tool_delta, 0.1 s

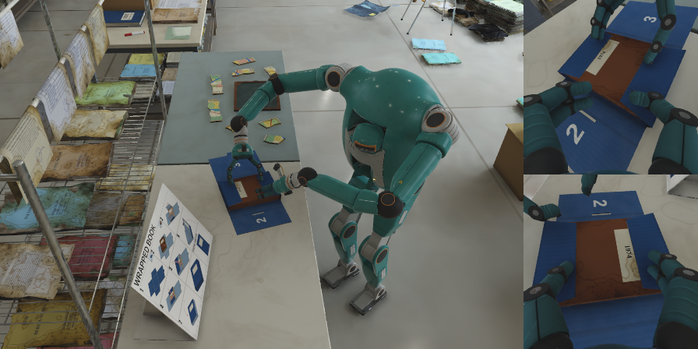R -72 1227 1433, 12 66 -74, -97 -6 -22, 108, tips 0 -63 145, 12 60 147, -12 63 146. L 3 1209 1347, -66 63 41, 65 21 73, 46, tips 0 32 130, 12 -31 130, -12 -31 131. Base. Camera 1277, 0 64 77, 100 1 0

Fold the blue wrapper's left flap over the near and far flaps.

R489498509498498498496t500503501i500500500m500498501 L489493491510496486501t500500500i500500500m500500500 B500500500
